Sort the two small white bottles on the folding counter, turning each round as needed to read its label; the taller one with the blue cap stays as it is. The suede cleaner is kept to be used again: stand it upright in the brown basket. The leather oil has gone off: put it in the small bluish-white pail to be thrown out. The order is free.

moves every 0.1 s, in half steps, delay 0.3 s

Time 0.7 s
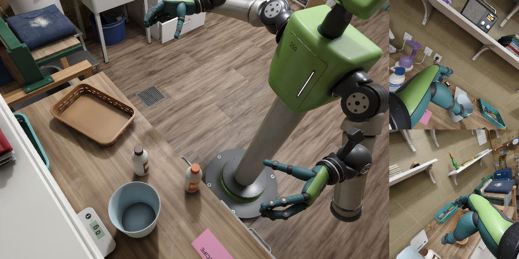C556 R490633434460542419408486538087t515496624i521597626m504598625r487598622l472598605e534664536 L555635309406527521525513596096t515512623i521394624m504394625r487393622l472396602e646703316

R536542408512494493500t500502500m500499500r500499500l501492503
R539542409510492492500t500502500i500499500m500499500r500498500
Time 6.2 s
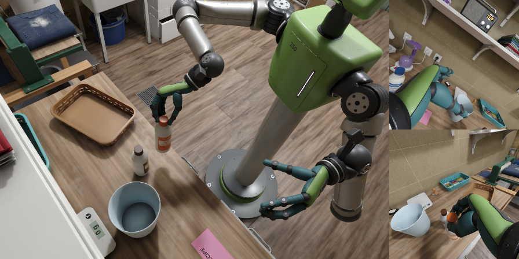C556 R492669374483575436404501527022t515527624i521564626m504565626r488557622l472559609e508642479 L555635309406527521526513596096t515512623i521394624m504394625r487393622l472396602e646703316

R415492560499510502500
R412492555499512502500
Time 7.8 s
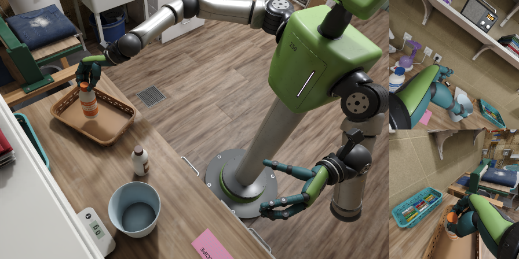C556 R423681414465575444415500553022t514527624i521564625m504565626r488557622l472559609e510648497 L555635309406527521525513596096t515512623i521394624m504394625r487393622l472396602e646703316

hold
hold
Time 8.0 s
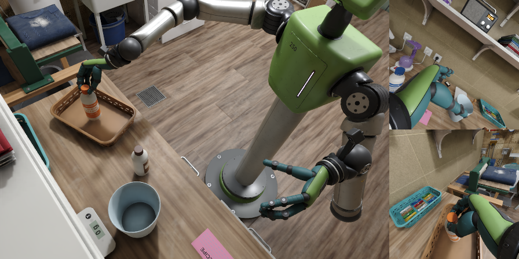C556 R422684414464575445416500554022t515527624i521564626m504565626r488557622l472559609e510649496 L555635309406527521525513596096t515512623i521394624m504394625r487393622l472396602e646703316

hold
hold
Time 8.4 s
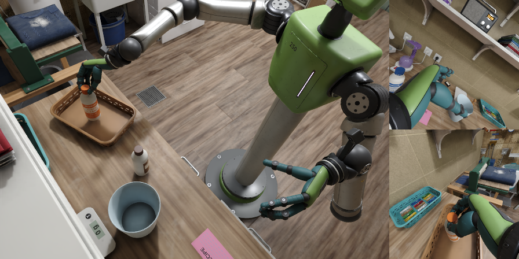C556 R423684414464575445416500555022t515527624i521564626m504565626r488557622l472559609e510649496 L555635309406527521525513596096t515512623i521394624m504394625r487393622l472396602e646703316

hold
R500514500502500499500
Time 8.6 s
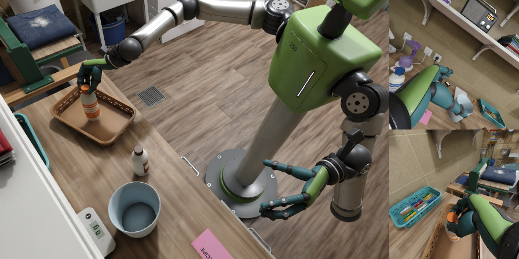C556 R423684414464575445416500554022t515527624i521564625m504565626r488557622l472559609e510649496 L555635309406527521525513596096t515512623i521394624m504394625r487393622l472396602e646703316

R500528500503500497500
R500530500503500497500
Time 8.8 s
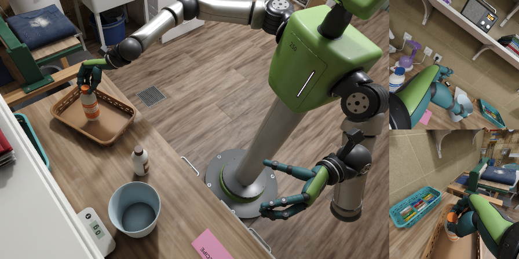C556 R423684414464575445416500554022t515527624i521564626m504565626r488557622l472559609e510649496 L555635309406527521525513596096t515512623i521394624m504394625r487393622l472396602e646703316

R499524502503500497500
R500518500502500499500
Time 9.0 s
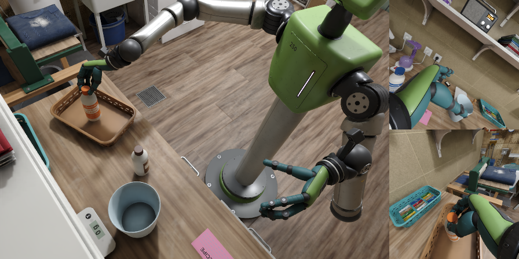C556 R423686413465576446416500554022t515527624i521564625m504565626r488557622l472559609e510649496 L555635309406527521525513596096t515512623i521394624m504394625r487393622l472396602e646703316

R500512500
R502504501
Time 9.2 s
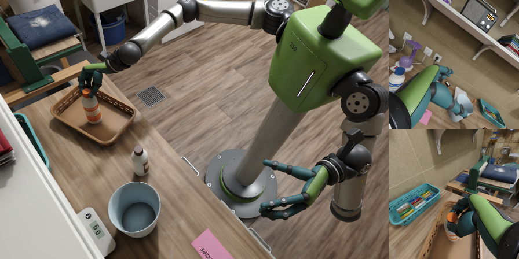C556 R423689414466577447416501554022t515527624i521564625m504565626r488557622l472559609e510651495 L555635309406527521525513596096t515512623i521394624m504394625r487393622l472396602e646703316

hold
hold
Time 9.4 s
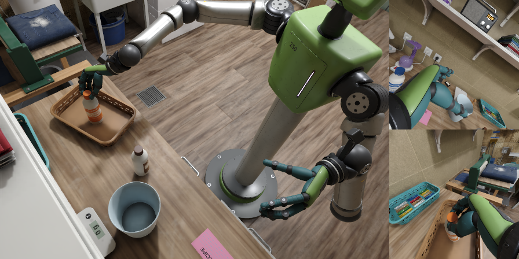C556 R422692413466578447416500554022t515527624i521564625m504565626r488557622l472559609e510652494 L555635309406527521525513596096t515512623i521394624m504394625r487393622l472396602e646703316

hold
R500500500
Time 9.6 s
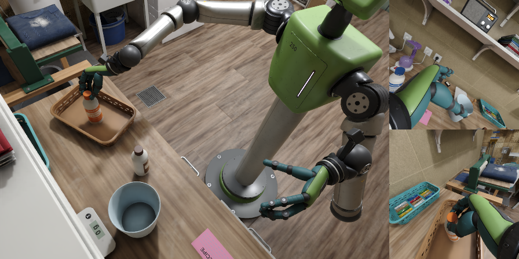C556 R423692414466578447416500554022t515527624i521564625m504565626r488557622l472559609e510652494 L555635309406527521525513596096t515512623i521394624m504394625r487393622l472396602e646703316

R500502500t502511497i500493498m500496498
R500500500t500502500i500499500m500499500
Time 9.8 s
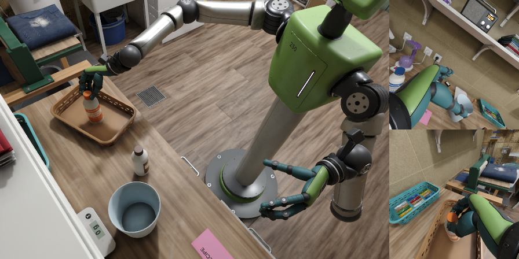C556 R423692414466578447416500554022t515527624i521564625m504565626r488557622l472559609e510652494 L555635309406527521525513596096t515512623i521394624m504394625r487393622l472396602e646703316

Rt500499500i500501500m500501500r500501500l500501500
Rt500499500i500502500m500502500r500502500l500502500
Rt500499500i500502500m500503500r500503500l500503500
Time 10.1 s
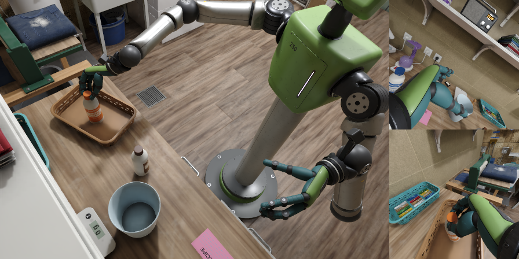C556 R423692414466578447416500554023t515527624i521564626m504564625r488557622l472559609e510652494 L555635309406527521525513596096t515512623i521394624m504394625r487393622l472396602e646703316

Rt500498500i500502500m500503500r500503500l500503500
R500500500502500499500t500493500i500507500m500507500r500509500l500508500
Rt500489500i500511500m500511500r500514500l500518500
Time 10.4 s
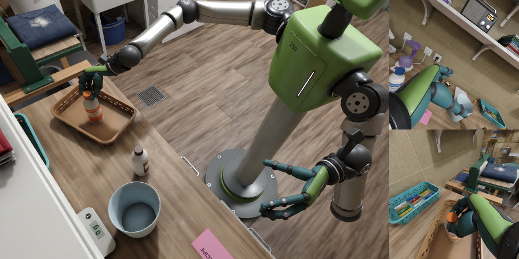C556 R423692414466578447416500554027t515525625i521567626m504567625r488559622l472561609e510652494 L555635309406527521525513596096t515512623i521394624m504394625r487393622l472396602e646703316

R500500500500500500500t500492500
R500500500r500511500l501512500
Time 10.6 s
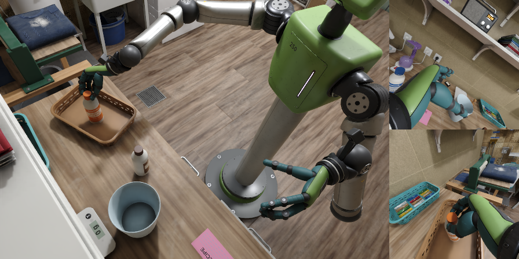C556 R423692414466578448416500554031t515523625i521569626m504569626r488562622l472564609e510651494 L555635309406527521525513596096t515512623i521394624m504394625r487393622l472396602e646703316

R501496502r500507500 L497502503t500498501i500502501m500503500r500503500l500502501
R508480510 L477510515500500494500t500492501i500508501m500508500r500509500l500506503
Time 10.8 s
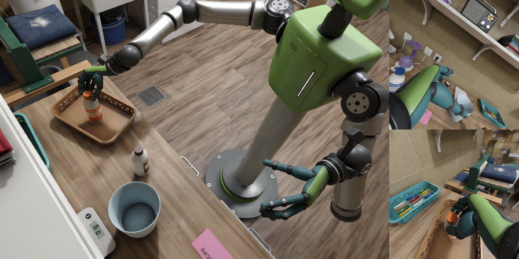C556 R423692414467578448416500554046t515516625i521576626m504577626r488572622l472577610e510651494 L555635309406527521525513596096t515512623i521394624m504394625r487393622l472396602e646703316

R514460525 L457520530499500489500t500489501i500511501m500512500r500512500l500508504
R523440537 L436528543498500485500t500488500i500513500m500512500r500512500
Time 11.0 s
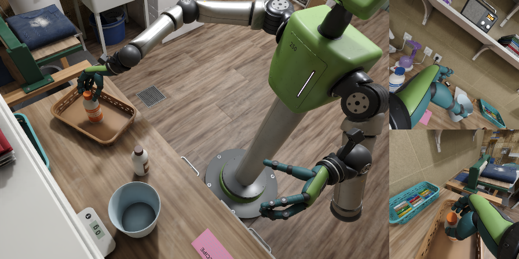C556 R423691414466578448416500554048t515515625i521578626m504578626r488577622l473581610e510651494 L555636309406527521525513596096t515512623i521395624m504394625r487394622l472396602e646703316

R532424548 L421536553499500481500t500488500i500511500m500512500r500512500l500504502
R537420556 L414540557499500479500t500498500i500501500m500501500r500506500l501506503
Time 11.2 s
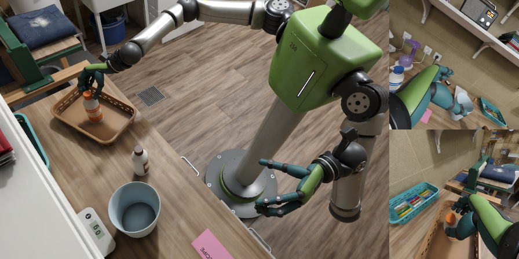C556 R424687416466578448416500554049t515515625i521578626m504579626r488578622l473581610e511650498 L550638312407531521526512596088t515505624i521402626m504401625r487401622l472401605e643701315

R536430558 L415540560499500479500t500488500i500505500m500504500r500507500l501509503
R530444548 L416540558498500479500t500497500i500502500r500502500
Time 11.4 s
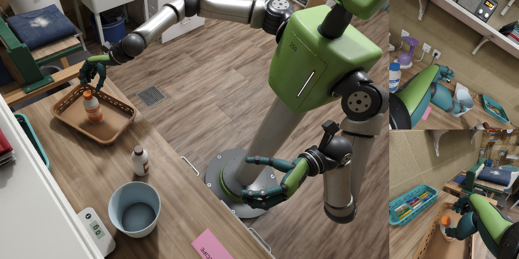C556 R428679421466578448416500555049t515515625i521578626m504579626r488579622l473581610e512646504 L542642318410537521527511596074t515498624i521410625m504409625r488408622l472404606e635700314

R525456538 L413540559498500479500t500495500i500504500m500505500r500503500
R513478520 L416540558499500479500t500498500m500501500
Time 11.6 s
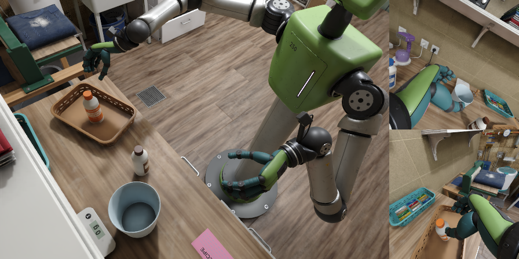C556 R432671428466578448416500555049t515515625i521578626m504579626r488579622l473581610e515643511 L533647324413544521527509596071t515496624i521410626m504409625r488412622l473409608e625699315

L416542558499500479500t500485499i500508500m500503500
L414544555498500479500t499500500i500502500e424482535
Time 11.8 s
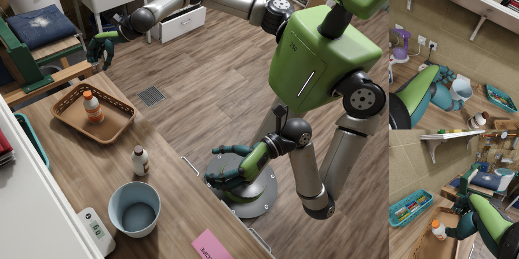C556 R434666432466578448416500555049t515515625i521578626m504579626r488579622l473581610e516642515 L523652330417552520528508596063t515491624i521413625m504412625r488414622l473413609e615697318

L416542556498500479500t500495500i500504500m500504500e430480537
L419544554499500479500t500508500i500498500m500501500e432482544
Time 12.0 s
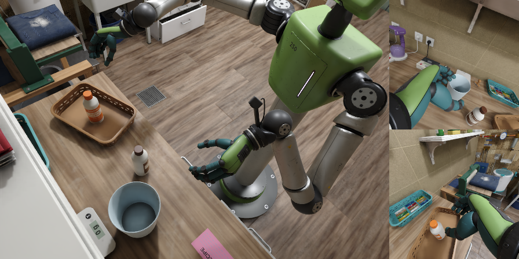C556 R435665433466578448416500554049t515515625i521578626m504579626r488579622l473581610e517641516 L514657336421558520528506596059t515488624i521415626m504413625r488415622l473413609e606696322

L419550553499500479500e437484547
L423554547497500481500i500498500e447474533
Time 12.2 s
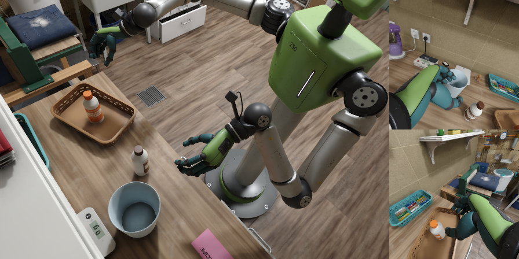C556 R435665433467578448416500554049t515515625i521578626m504579626r488579622l473581610e517641516 L505661342426564519528504596054t515486624i521417626m504415625r488415622l473413609e598694326

L428556543498500483500e455468521
L445550528500498485500e468478520
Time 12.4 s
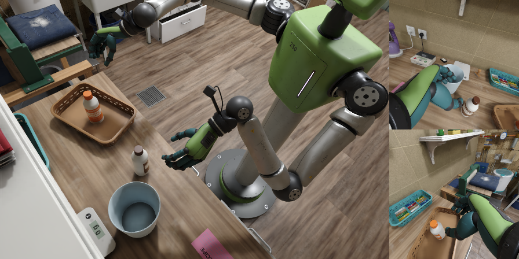C556 R435665433467578448416501555049t515515625i521578626m504579626r488579622l473581610e517641516 L496667348431570519528502596057t515488624i521417626m504416625r488415622l473413609e591692331

L462542519499500487500e478490521
L481524509e491498512
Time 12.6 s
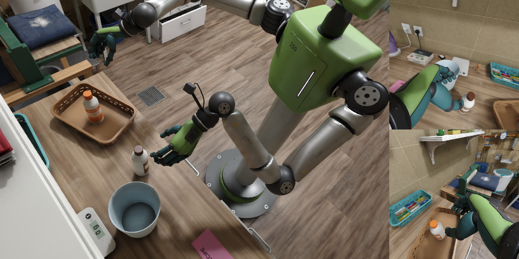C556 R435665433467578448416500555049t515515625i521578626m504579626r488579622l473581610e517641516 L488674352436575518528501596060t515490624i521416626m504416625r488415622l473413609e586689334

hold
L501500498
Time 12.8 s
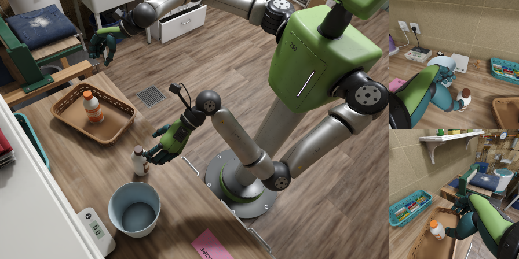C556 R435665433467578448416500554049t515515625i521578626m504579626r488579622l473581610e517641516 L484677354439578517528500596060t515490624i521416626m504416625r488415622l473413609e584688335

hold
L498504499t500496500i500502500m500503500r500503500l500502500
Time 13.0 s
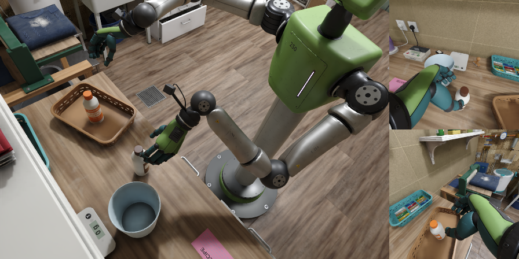C556 R435665433467578448416500554049t515515625i521578626m504579626r488579622l473581610e517641516 L483679355441579517528500596060t515490624i521416626m504416625r488415622l473413609e583687337

L484518504t500494500i500504500m500505500r500505500l500504500
L473536507i500504500m500505500r500505500l500504500
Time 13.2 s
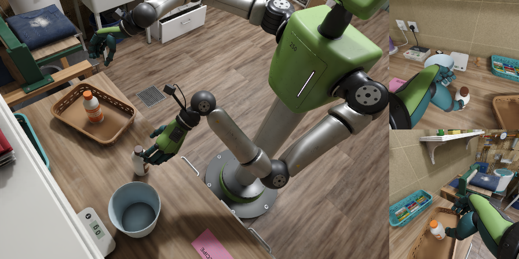C556 R435665433467578448416501554049t515515625i521578626m504579626r488579622l473581610e517641516 L483680355441579517528500596060t515490624i521416626m504416625r488415622l473413609e583687337

L469544508t500495500i500505500m500505500r500505500l499504500
L471542509t500496500i500505500m500505500r500505500l499504500
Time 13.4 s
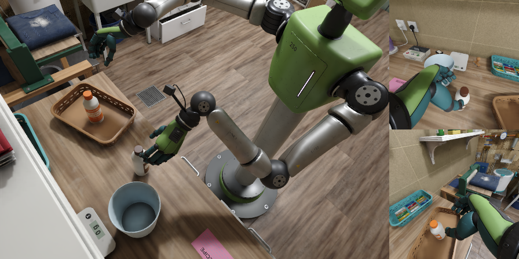C556 R435665433467578448416500554049t515515625i521578626m504579626r488579622l473581610e517641516 L482681355440578517528500596055t515488624i521418626m504418625r488417622l473415609e583688338

L479532507i500505500m500505500r500505500l500504500
L486524505t500497500i500506500m500505500r500505500l500504500
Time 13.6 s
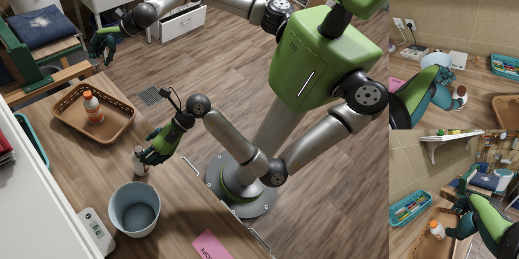C556 R435665433467578448416501554049t515515625i521578626m504579626r488579622l473581610e517641516 L479685356441579517528500596050t515485624i521420626m504420625r488420622l473417609e583688338

L493512502t500497500i500506500m500505500r500505500l500504500
Lt500496500i500506500m500505500r500505500l500504500
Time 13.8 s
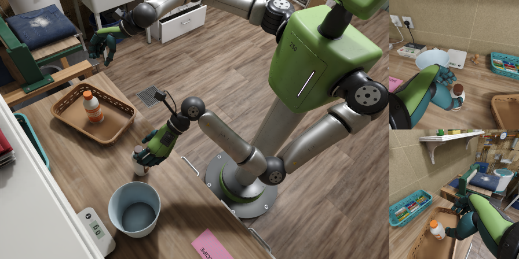C556 R435665433467578448416501554049t515515625i521578626m504579626r488579622l473581610e517641516 L476689357441579517528500596045t515483624i521423626m504423625r488423622l472420609e582689341

Li500506500m500505500r500505500l500504500
L501500498t500496500i500506500m500505500r500505500l500504500
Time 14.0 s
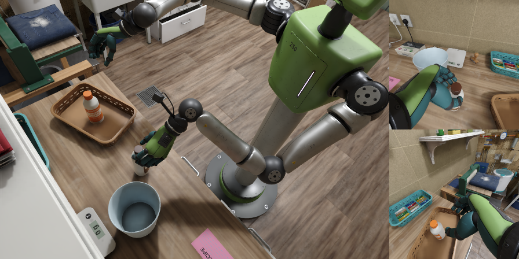C556 R435665433467578448416501554049t515515625i521578626m504579626r488579622l473581610e517641516 L475691357441579517528500596040t515482624i521426626m504426625r488426622l472422609e582690342

Lt500496500i500506500m500505500r500505500l500504500
Lt500496500i500501500m500505500r500505500l500505500
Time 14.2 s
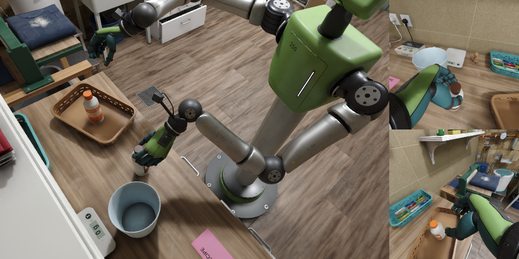C556 R435665433467578448416501554049t515515625i521578626m504579626r488579622l473581610e517641516 L475691357441578517528500596035t515479624i521430626m504429625r488429622l472425609e582690342

Lt500496500m500505500r500505500l500505500
Lt500496500m500501500r500505500l500505500
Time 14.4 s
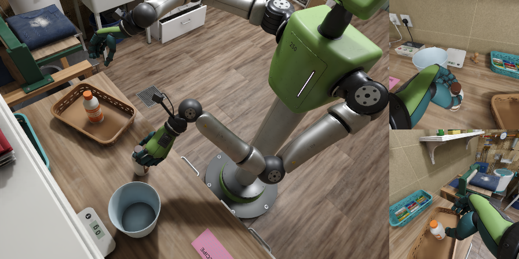C556 R435665433467578448416501554049t515515625i521578626m504579626r488579622l473581610e517641516 L475691357440578517528500596030t515477624i521433626m504432625r488432622l472427609e582690342

Lt500497499i500505499m500502499r500506500l500508500
Lt500490498i500509498m500504498
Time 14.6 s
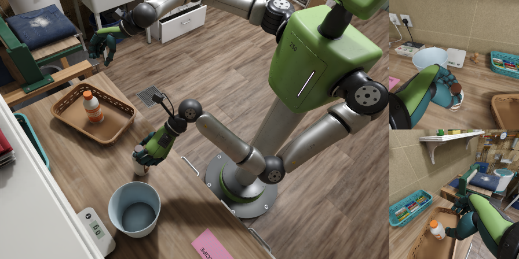C556 R435665433467578448416501554049t515515625i521578626m504579626r488579622l473581610e517641516 L475691357440578517528500596026t515475624i521433626m504435626r488436622l472431609e582690342

Lt501484496i500512497m500507498
Lt501485496i499509497m500505498
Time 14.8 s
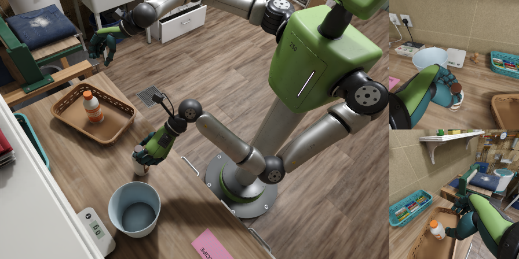C556 R435665433467578448416501554049t515515625i521578626m504579626r488579622l473581610e517641516 L475691357440578517528500596025t515474624i521433626m504434626r488439622l472434610e582690342

Lt501489497i499507498
hold
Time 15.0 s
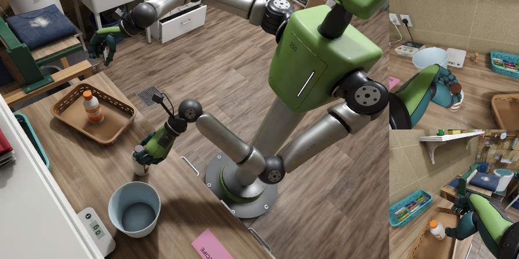C556 R435665433467578448416501554049t515515625i521578626m504579626r488579622l473581610e517641516 L475691357441578517528500596023t515474624i521436626m504435625r488441622l472438609e582690342

L500496500
L500478500
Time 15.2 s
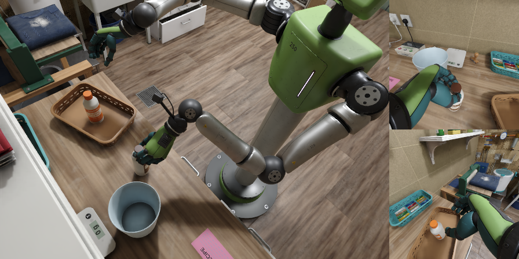C556 R435665433467578448416501554049t515515625i521578626m504579626r488579622l473581610e517641516 L475691357441578517528500596023t515473624i521435625m504435625r488442622l472439609e582690342

L500454500e485476494
L500422500t502487497i500508498e475460493
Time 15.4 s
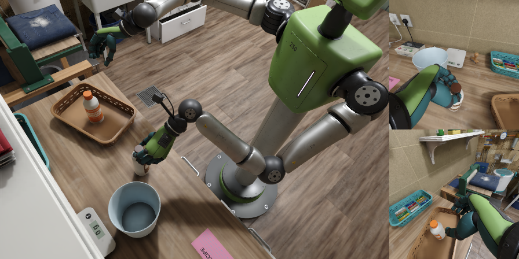C556 R435665433467578448416501554049t515515625i521578626m504579626r488579622l473581610e517641516 L475691357441579517528500596023t515473624i521435625m504435625r488442622l472439609e582690342

L502400501t502485496i500509497m500505498e468450495
L500386500t502483495i500510497m500506498e465442501
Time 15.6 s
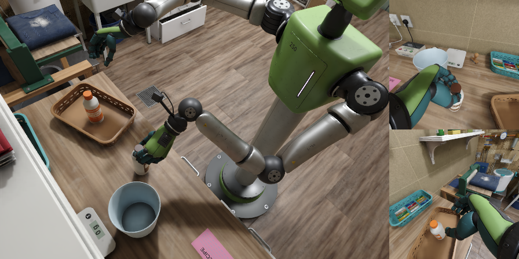C556 R435665433467578448416501554049t515515625i521578626m504579626r488579622l473581610e517641516 L475689357441579517528500596023t515474624i521435625m504435625r488442622l472439609e582689342

L501390496e466438501
L499394479t502482495i499511497m501507498r500501500l500502500e474428481
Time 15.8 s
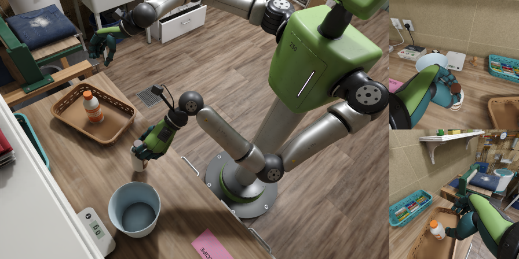C556 R435665433467578448416501554049t515515625i521578626m504579626r488579622l473581610e517641516 L475676357440578517528500596023t515473624i521436625m504435625r488442622l472439609e577682341

L498402460e488412453
L500420432e504420441
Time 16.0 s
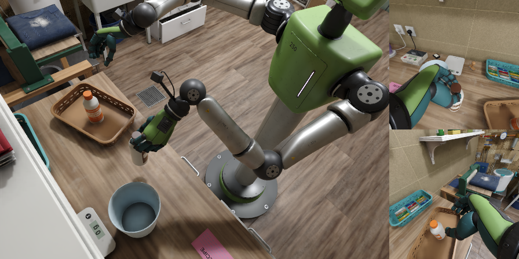C556 R435665433467578448416501554049t515515625i521578626m504579626r488579622l473581610e517641516 L475667357440578517528500596022t515473624i521436625m503436625r488442622l472439609e575679341

L500446409e516450448
L498464394e521472454
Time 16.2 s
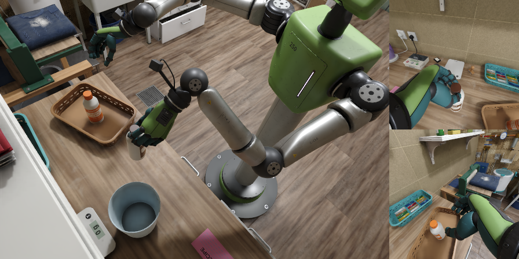C556 R435665433467578448416501554049t515515625i521578626m504579626r488579622l473581610e517641516 L474656354441579517528500596022t515473624i521436625m504436626r488442622l472440609e572671339

L499480392
L499496396
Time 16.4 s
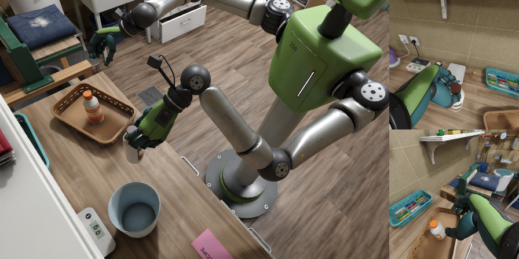C556 R435665433467578448416501554049t515515625i521578626m504579626r488579622l473581610e517641516 L474647342441579517528500596022t515473624i521436626m504436626r488442622l472441609e574660330

L500506402
L501520430
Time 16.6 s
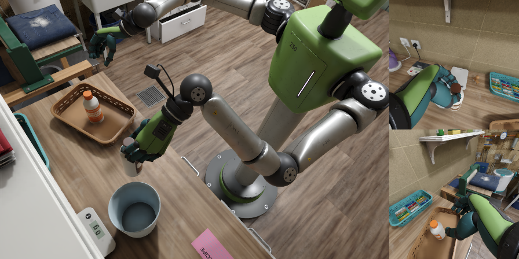C556 R435665433467578448416501554049t515515625i521578626m504579626r488579622l473581610e517641516 L474645334441579517528500596022t515473624i521436626m504436626r488442622l472441609e575659328

L501528459
L500520484
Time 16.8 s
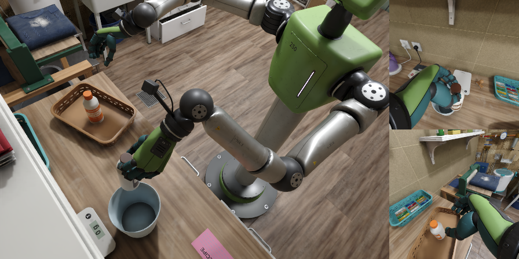C556 R435665433467578448416501554049t515515625i521578626m504579626r488579622l473581610e517641516 L474646320441579517528500596022t515473624i521436626m504436626r488442622l472441609e579658323

L499506496
hold
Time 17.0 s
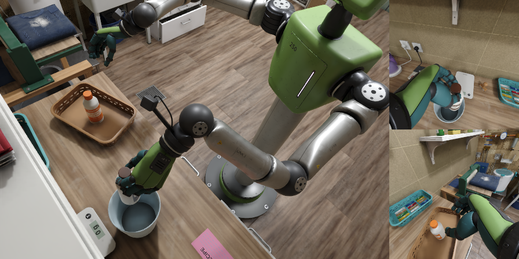C556 R435665433467578448416501554049t515515625i521578626m504579626r488579622l473581610e517641516 L474649315441579517528500596022t515473624i521436626m504436626r488442622l472441609e580660321

hold
hold
